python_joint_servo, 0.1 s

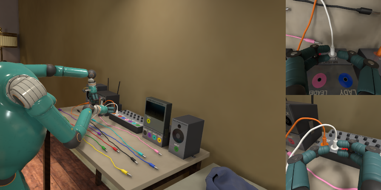R joints 42 3 -36 86 -26 -44 129, 622 74 99, 94 30 -19, 33 -94 14, 15, tips 0 -16 129, 12 15 130, -12 15 130. L joints 81 55 -69 65 86 -82 -65, 600 314 85, 11 1 -99, 3 100 2, 14, tips 0 16 130, 12 -15 131, -12 -15 130. Torso joints 485. Base. Camera -195 -1177 554, 65 73 -22, 76 -64 9
right.servo_j([0.730, 0.050, -0.621, 1.498, -0.454, -0.769, 2.260])
right.gripper.move(0.015)
right.move_thumb(0.000, -0.016, 0.129)
right.move_index(0.012, 0.015, 0.130)
right.move_middle(-0.012, 0.015, 0.130)
left.servo_j([1.421, 0.968, -1.207, 1.137, 1.501, -1.426, -1.131])
left.gripper.move(0.014)
left.move_thumb(0.000, 0.016, 0.130)
left.move_index(0.012, -0.015, 0.131)
left.move_middle(-0.012, -0.015, 0.130)
torso.move(0.485)
base.move(0.000, 0.000, 0.000)

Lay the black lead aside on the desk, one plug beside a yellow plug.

right.servo_j([0.768, 0.168, -0.661, 1.711, -0.166, -1.006, 2.063])
right.move_thumb(0.000, -0.017, 0.130)
left.servo_j([1.450, 1.041, -1.229, 1.279, 1.525, -1.451, -0.951])
left.gripper.move(0.015)
left.move_index(0.012, -0.016, 0.131)
left.move_middle(-0.012, -0.016, 0.130)
